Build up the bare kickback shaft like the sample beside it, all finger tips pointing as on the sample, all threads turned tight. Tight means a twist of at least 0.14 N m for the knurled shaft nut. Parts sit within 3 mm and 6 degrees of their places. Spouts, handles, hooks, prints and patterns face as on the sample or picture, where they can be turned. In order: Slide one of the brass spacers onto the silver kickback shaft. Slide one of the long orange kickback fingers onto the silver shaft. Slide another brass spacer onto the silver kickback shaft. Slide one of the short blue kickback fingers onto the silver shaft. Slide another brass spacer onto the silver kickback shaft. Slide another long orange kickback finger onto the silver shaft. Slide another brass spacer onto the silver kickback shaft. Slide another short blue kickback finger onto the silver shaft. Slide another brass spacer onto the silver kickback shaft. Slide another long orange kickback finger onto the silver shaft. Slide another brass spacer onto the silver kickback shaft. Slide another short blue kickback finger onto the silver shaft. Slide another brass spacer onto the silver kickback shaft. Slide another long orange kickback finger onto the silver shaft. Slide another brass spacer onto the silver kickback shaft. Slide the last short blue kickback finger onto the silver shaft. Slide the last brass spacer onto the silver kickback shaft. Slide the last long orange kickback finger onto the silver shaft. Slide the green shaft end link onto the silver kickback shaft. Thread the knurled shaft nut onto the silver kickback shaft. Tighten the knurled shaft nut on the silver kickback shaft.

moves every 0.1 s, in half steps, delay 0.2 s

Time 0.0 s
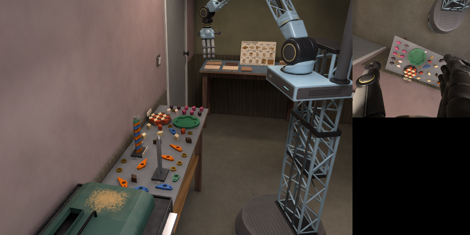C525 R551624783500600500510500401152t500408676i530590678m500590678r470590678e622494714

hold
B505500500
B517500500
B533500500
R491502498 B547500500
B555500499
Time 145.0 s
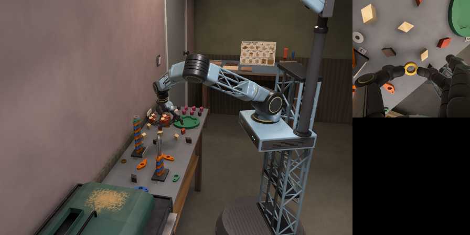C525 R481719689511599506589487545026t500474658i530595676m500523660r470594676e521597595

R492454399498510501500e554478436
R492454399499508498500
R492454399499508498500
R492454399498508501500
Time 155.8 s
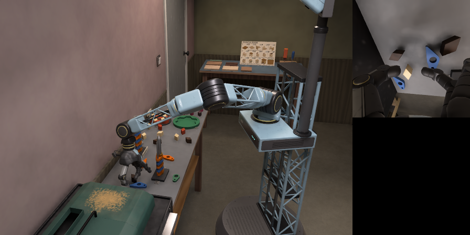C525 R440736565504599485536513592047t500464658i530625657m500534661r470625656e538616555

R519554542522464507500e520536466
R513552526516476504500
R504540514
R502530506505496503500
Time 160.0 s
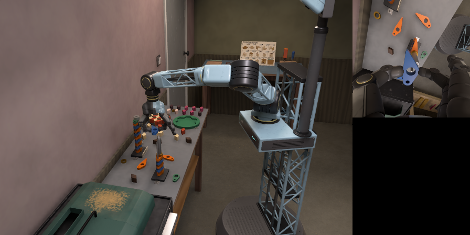C525 R468682600502600499599498513032t500471657i530598676m500526659r470598676e566592547

R514502496502514501500
R525506493503526503500
R527514491503526503500
R517520495502518501500
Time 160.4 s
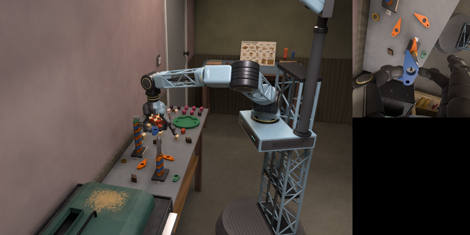C525 R470683600502600500600498507032t500471657i530598676m500526659r470598676e567592546

R508526500
R504524499
R502522499e494516491
R500520500
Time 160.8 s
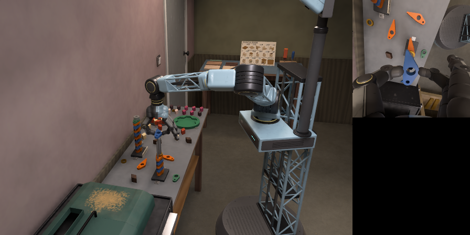C525 R473687599501600501600499496032t500471657i530598676m500526659r470598676e571595542

R498522501
R500522500498500501500
R501522502492500500500
R501522502485500500500
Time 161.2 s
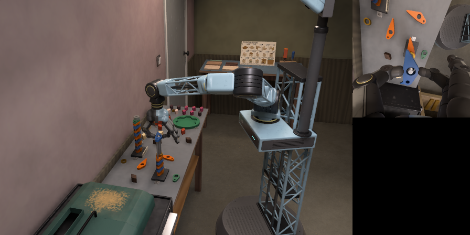C525 R473692599501600501600499496032t500471657i530598676m500526659r470598676e569598541

R501526504475500500500
R501530504469500502500
R501534504463500501500e454470553
R501534504461500502500e445476558
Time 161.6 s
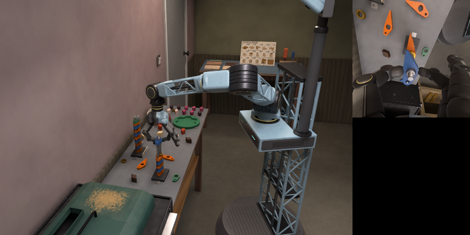C525 R473698598501599486600499496032t500471657i530598676m500526659r470598676e563593547

R501534504459500502500e440480563
R501534504461500502500
R503536503463500501500
R501534504467500500500
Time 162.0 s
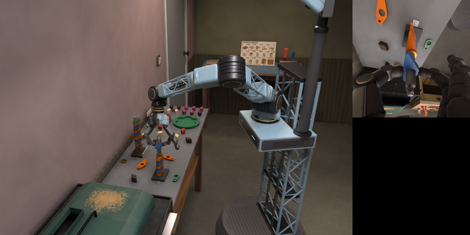C525 R473704598500593463600499497031t500471657i530598676m500525659r470598676e555590556

R501532502475502500500
R501536502484502500500
R502538501e471524510
R502534501496500501500e480524501
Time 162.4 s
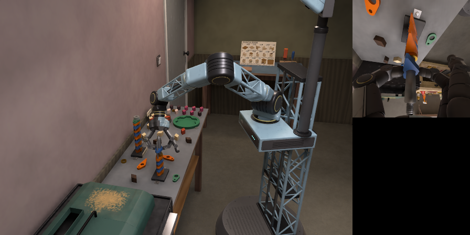C525 R473710597499584446600499496031t500471657i530598676m500526659r470598676e545590566

R502522501
Ri500501499m500474487
hold
hold
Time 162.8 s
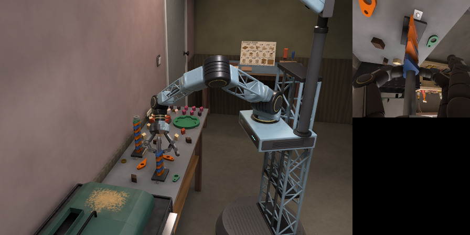C525 R473714597499583445600499497031t500471657i530598676m500526659r470598676e541593567

Rt500509497i500499500m500486495
Rt500499500i500499501m500499500
Rm500499500
R501506502m500500499
Rt500500499m500500499
Rt500499500
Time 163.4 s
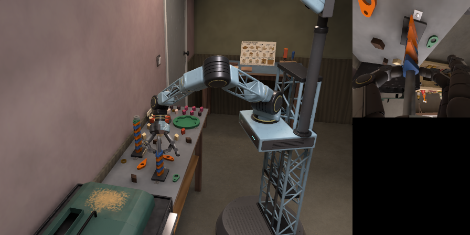C525 R473715597499583445600499496035t500469657i530598675m500527660r470598676e541593567

Rt500497500m500502500
hold
Rm500502501
Ri500508495m500502500r500508496
Rt500501500i500514491m500502500r500515491
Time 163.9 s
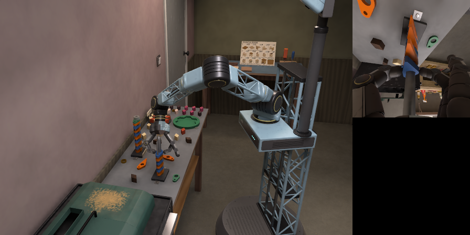C525 R473715598499583444600499496039t500466657i530598676m500529659r470598676e540593567

Rt500501501i500516490m500501500r500514491
R499500513500498500500i500516489r500512492
R497502536502494499500i500513490r500512491
R496506565504490499500i500509492r500510491e466516528
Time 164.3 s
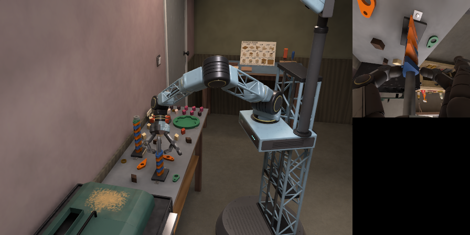C525 R473715598499583444600499496041t500467657i530612667m500531660r470612667e540593567

R496508588506484498500i500506495r500507494e454526537
R496508604506482500500r500504496e448528547
R499510614506480500500r500505496e446528553
R502510617508480500500e448528555
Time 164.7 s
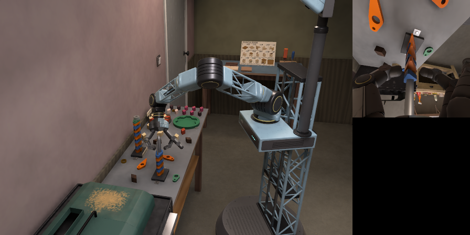C525 R472716612504585447600499505040t500467658i530624657m500531660r470621660e534596573

R503510615508480500500e451528556
R505512614508480500500r500501499e455528555
R508512616508480500500e459526556
R511512615508480500500e461528556
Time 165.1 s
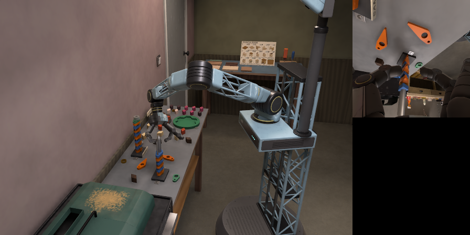C525 R473719639512587453598498521040t500467658i530625657m500531660r470625657e521603587

R511510613509478502500e465526557
R511510615509478502500e467526556
R511510615511480501500e468528558
R511510615511480501500e470526560
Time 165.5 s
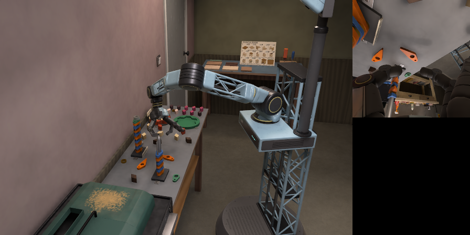C525 R475721663518590460593498536040t500467658i530625657m500531660r470625657e513609600

R511512613509478502500e473526561
R511512613509478502500e475524562
R511510615509480504500e477524564
R511510615509480504500e480524565
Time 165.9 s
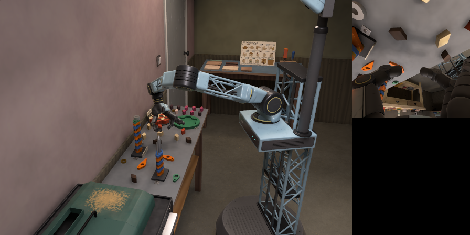C525 R477723684522592467588497548040t500467658i530625657m500531660r470625657e509613609

R511510615509480504500e482526565
R511512613507480504500e486520566
R513512612507478504500e488522565
R513510614508478506500e491520567
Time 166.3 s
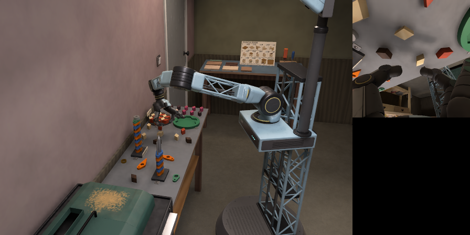C525 R479725708524594475580496560040t500467658i530625657m500531660r470625657e504618623

R511510613510480506500e493520568
R511512613510480506500e495518569
R511512613508480506500e498518573
R513510614508480506500e501518574
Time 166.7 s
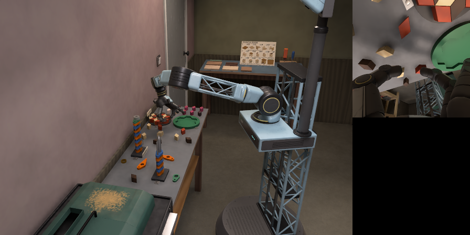C525 R482728731524596483570495571040t500467658i530625657m500531660r470625657e502622638

R513512614508480506500e503522576
R511512615508478506500e506522577
R511512613506478507500e510520578
R511512615506480509500e515516581
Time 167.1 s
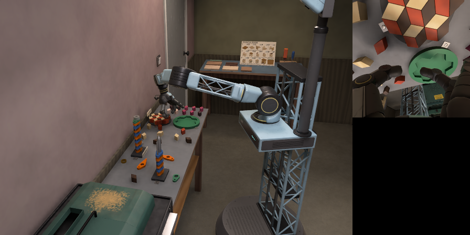C525 R484730755522597491559494581040t500467658i530625657m500531660r470625657e502627655

R513514614506480509500e517520582
R511512615506480509500e522520583
R511512613506480509500e524524585
R511512615506480509500
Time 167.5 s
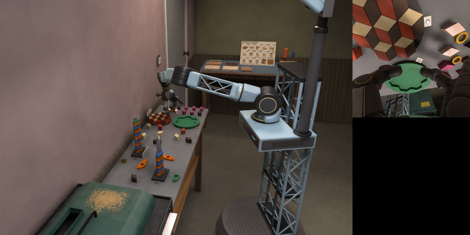C525 R487733779519598497546494589040t500467658i530625657m500531660r470625657e505631673

R511512615506480509500
R512514610506480509500
R512518600504482509500e540532583
R506520579504486507500
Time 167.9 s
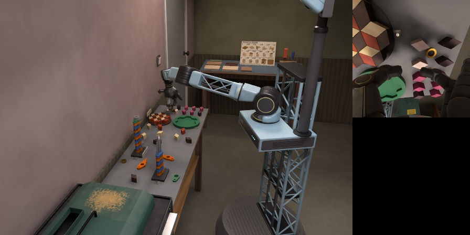C525 R489735803514599503533493594040t500467658i530625657m500531660r470625657e511637692

R503524553503492505500
R500522525503496505500
R498512509503498503500
hold
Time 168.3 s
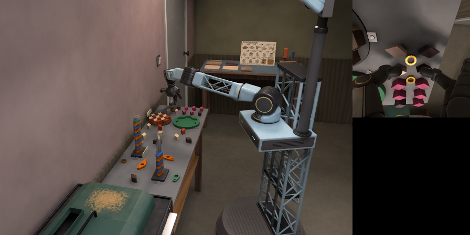C525 R491741818510599505524492597040t500467658i530625657m500531660r470625657e519644707

R499498498
hold
R499504498
R500512500500502500500
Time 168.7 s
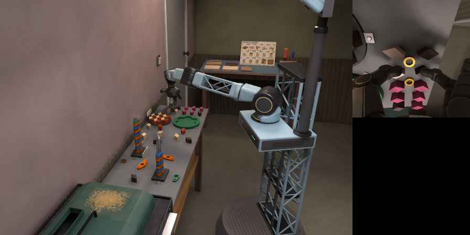C525 R491741818509599506524492597040t500467658i530625657m500531660r470625657e519644707

R498520501
R500522500500502500500
R500522500
R500520500
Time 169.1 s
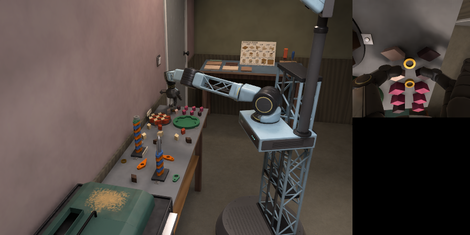C525 R491744818509599506525492596040t500467658i530625657m500531660r470625657e519646708

R500520500
R499518498
R499514498
hold
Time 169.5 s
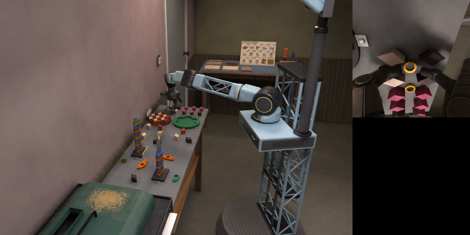C525 R491748818509599506525492596040t500467658i530625657m500531660r470625657e519648708

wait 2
R500498500t500502500m500499500
Rt500506500m500495500
hold
Rm500495500
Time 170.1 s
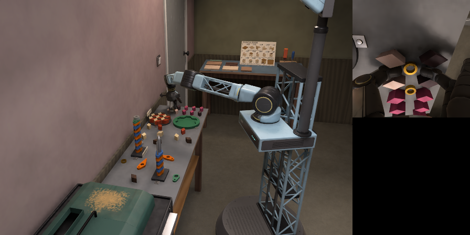C525 R490749818509599506525492596039t500468658i530625657m500530660r470625657e519649708

Rt500503500m500495500
Rm500495500
Rt500503500m500495501
Rt500500499m500498499
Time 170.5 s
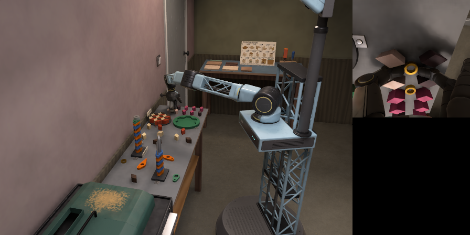C525 R491749818509599506525492596029t500472658i530625657m500525660r470625657e519649708

R500500500t500503497i500497503m500493496r500496504
R500500500t500507496i500493506m500488493r500493506
R500490500t500508496i500492506m500487493r500493506
R500480500t500510496i500492506m500485493r500492506
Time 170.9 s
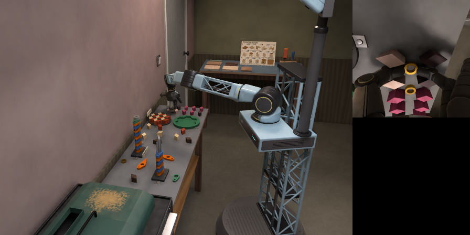C525 R490749818509599506525492596027t500473658i530624657m500523660r470624657e519649708

R500470500i500492506r500492506
R499462498i500492505r500492506e496484493
R498456494i500492505r500492505
R498454484500498500500i500492505r500492505
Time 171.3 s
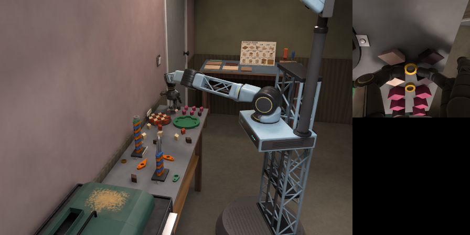C525 R491746818509599506525492596026t500473658i530614665m500523660r470614665e519647708

R495450456500492500500i500492505r500493504
R489448426500486500500i500492505r500493504
R485450403500482500500e460432401
R489454393499482498500t500509496i500496502r500495502e462436396
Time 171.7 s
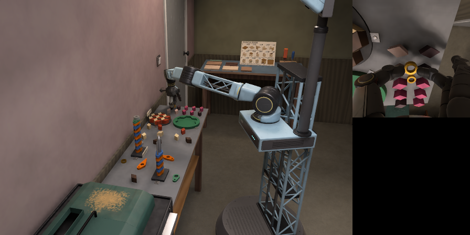C525 R490737814509599506523492597026t500473658i530604672m500523660r470605672e517639703

R490460389499482498500e470436392
R489464387499480498500r500497501e478436392
R490468385499480498500i500498500r500496502e485438394
R490470385498480499500e492442397
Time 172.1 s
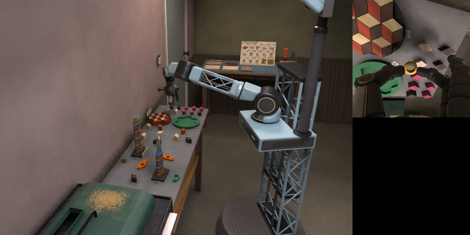C525 R487727791507599508509492599026t500473658i530598675m500523660r470598675e509621675

R492470384498480499500i500498501m500484492r500498501e496446400
R493470386499480498500e503448400
R491470387499480498500e509446400
R491472387498480499500e514450403
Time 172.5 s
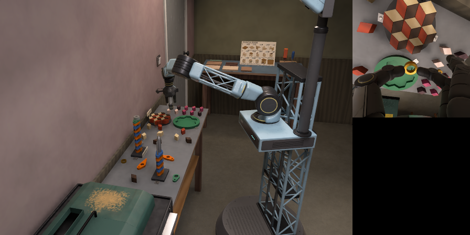C525 R486721767506599508494492600026t500473658i530596676m500523660r470595676e508609654

R490470385498480499500
R491472387499482498500
R490470385499482498500e530454408
R491472387498480499500e532458411
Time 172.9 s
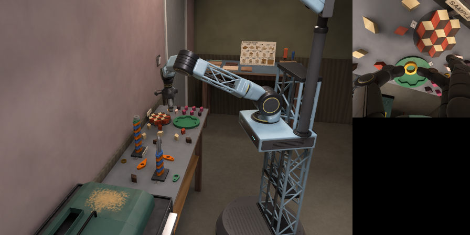C525 R484716747505599509482492598026t500473658i530595677m500523660r470595676e511601639

R491472387498480499500e535460414
R491470387498480499500e542460415
R491470387499480498500
R489472387499480498500
